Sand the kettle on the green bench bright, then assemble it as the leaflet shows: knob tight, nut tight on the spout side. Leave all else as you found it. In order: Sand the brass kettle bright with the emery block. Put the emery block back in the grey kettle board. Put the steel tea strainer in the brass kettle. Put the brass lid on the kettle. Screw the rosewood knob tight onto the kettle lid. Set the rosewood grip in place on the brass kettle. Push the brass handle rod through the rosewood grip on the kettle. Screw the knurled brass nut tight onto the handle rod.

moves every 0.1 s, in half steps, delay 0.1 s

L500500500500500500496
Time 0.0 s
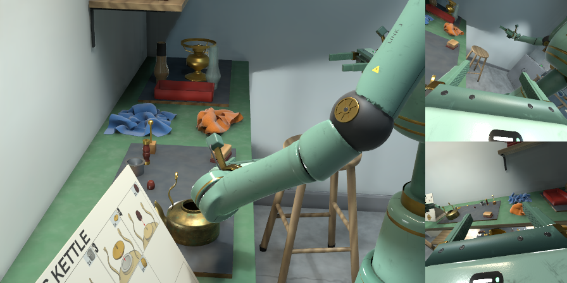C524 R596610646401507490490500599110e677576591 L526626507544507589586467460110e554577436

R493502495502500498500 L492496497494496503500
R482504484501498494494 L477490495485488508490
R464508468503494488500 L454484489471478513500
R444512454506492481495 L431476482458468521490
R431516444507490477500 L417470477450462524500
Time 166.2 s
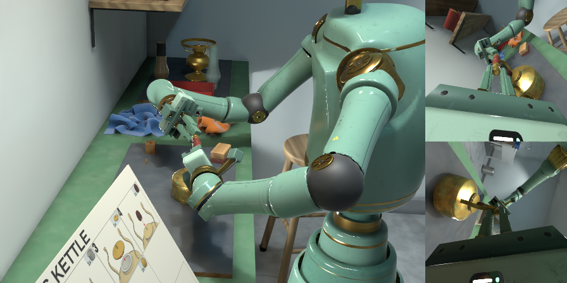C524 R492639563543519412549413505014e536643631 L494638539489500599550587505017e549606441

hold
hold
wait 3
L500498502498500532500
L500498502493500577500
L500498502488500602500
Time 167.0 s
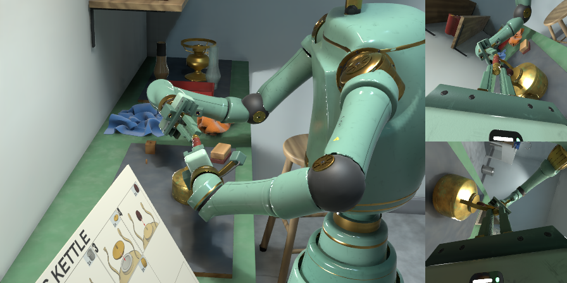C524 R492639563543519412549413505014e536643631 L494638539489500599524597503017e550607441

L502500502488500606500
L502500502488500608500
L500498502486500608500
L500498502486500608500
L500498502488500608500
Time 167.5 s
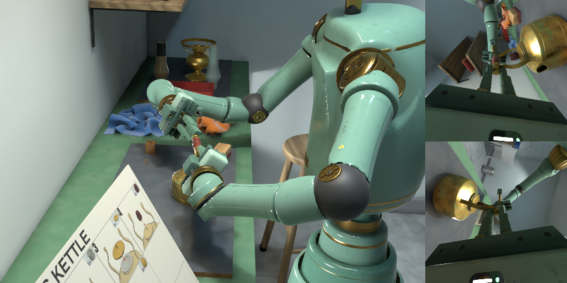C524 R492639563543519412549413505014e536643631 L494638539489500599430571492017e552611441

L502500502488500608500
L502498502486500608500
L500498502486500608500
L500498502489500610500
L500498502489500610500
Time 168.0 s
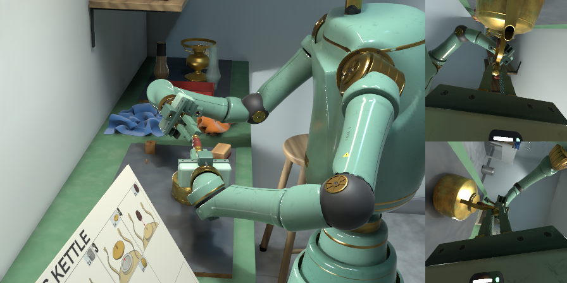C524 R492639563543519412549413505014e536643631 L494638539490500599401487490017e555615442

L500498502488500608500
L500498502488500608500
L502498502488498608500
L502498502489498610500
L500498504488500608500
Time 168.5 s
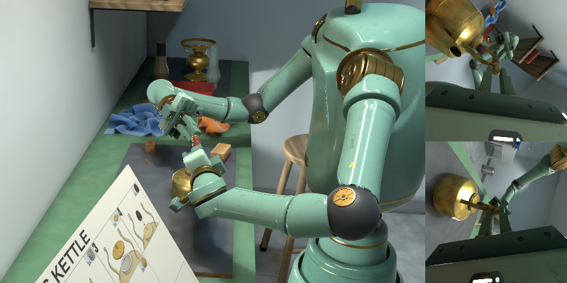C524 R492639563543519412549413505014e536643631 L495638539489500599471404497017e559622444

L500498502488500608500
L500498502488500608500
L500498502488500608500
L502498502488500608500
L502498502488500608500
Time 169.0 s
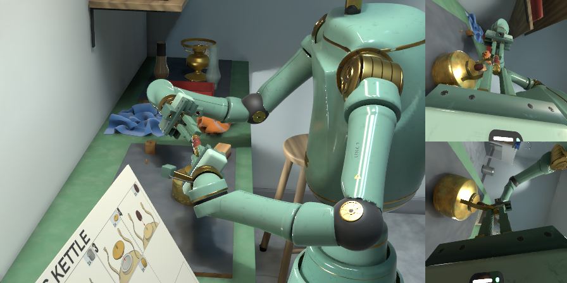C524 R492639563543519412549413505014e536643631 L494638539489500599567426507017e563630448

L500498502488500608500
L500498502488500608500
L500498502489500610500
L500498502486500608500
L500498502488500608500
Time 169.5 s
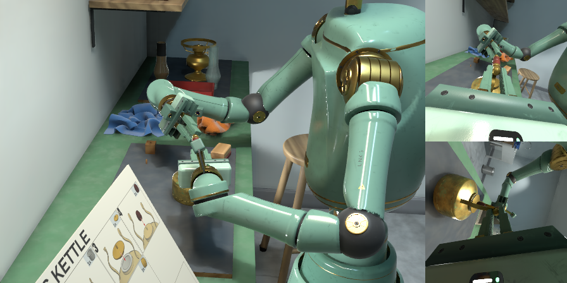C524 R492639563543519412549413505014e536643631 L494638539489500599598519510017e566637453

L500498502489500610500
L502498500488500608500
L502498500493500575500
L500498500498500530500
hold
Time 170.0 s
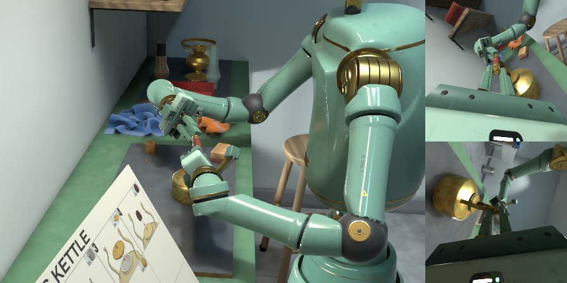C524 R492639562543519412549413505014e536643631 L494638539489500599558582506017e567641456

hold
L500498500500500500514
L502498500500500500509
L502500500
hold
L502500498
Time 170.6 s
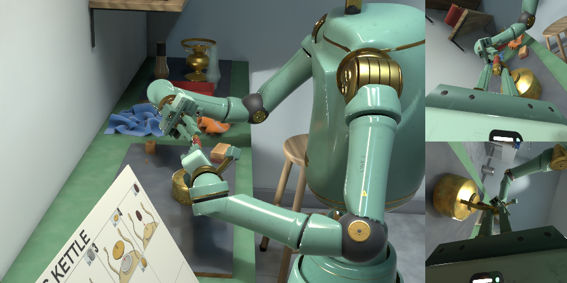C524 R492639562543519412549413505014e536643631 L495638539490500599557582506026e567641456

L503498492
L502498486502500486500
L502498486507500443500
L503500488511500404500
L501500494511500388500
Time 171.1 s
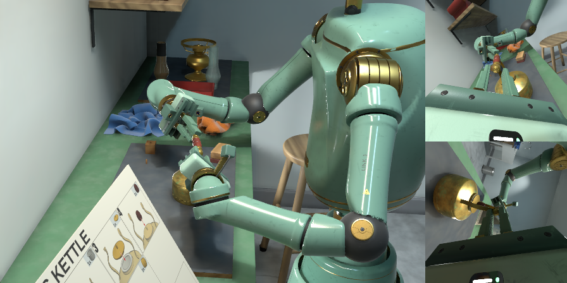C524 R492639563543519412549413505014e536643631 L495638536489500599584553509026e568638453

L502498498513500384500
L500498500513500384500
L500498500513500384500
L502500500513500386500
L502500500513498384500
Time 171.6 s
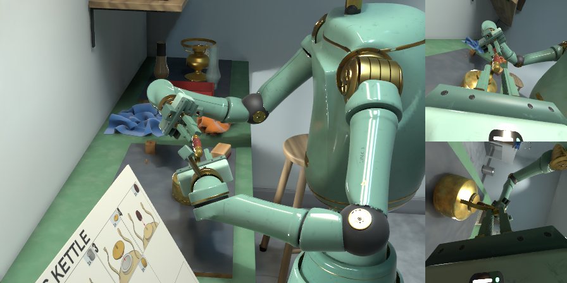C524 R492639562543519412549413505014e536643631 L495638535490500599590458510026e566632449

L502500500513498384500
L500498500515500386500
L500498500515500386500
L502498500513500384500
L502500502511500386500
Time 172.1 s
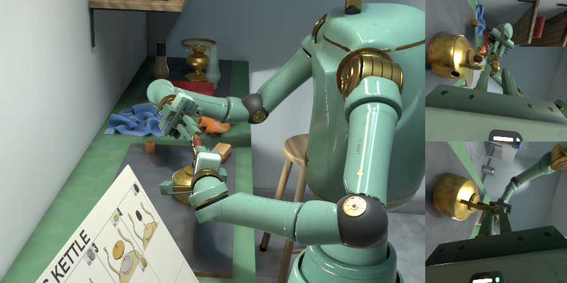C524 R492639562543519412549413505014e536643631 L495638535489500599493400499026e562624444

L502500502513500384500
L500500500513500384500
L500498500513500386500
L502498500513500386500
L502498500513500386500
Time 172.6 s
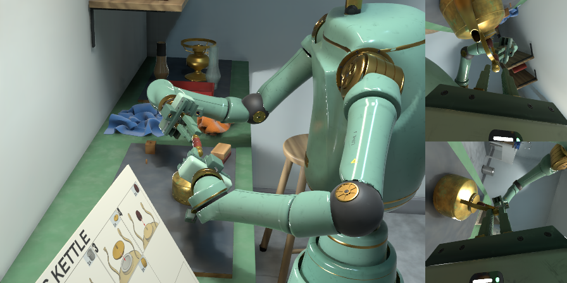C524 R492639562543519412549413505014e536643631 L495638536489500599409461490026e558617442

L502500500513500386500
L500500500513500386500
L500498500513500384500
L502498500513500384500
L502500500513500386500
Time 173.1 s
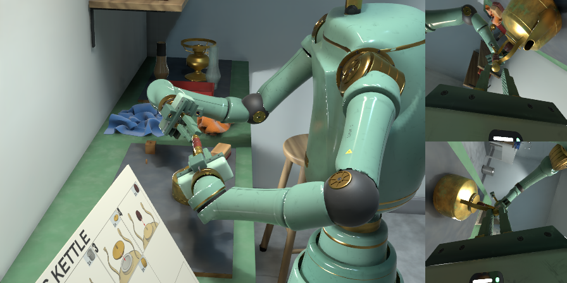C524 R492639562543519412549413505014e536643631 L495638535489500599424564491026e555612440

L500500500513500386500
L500498500513500386500
L502498500513500384500
L502500502513500384500
L500500504512498400500
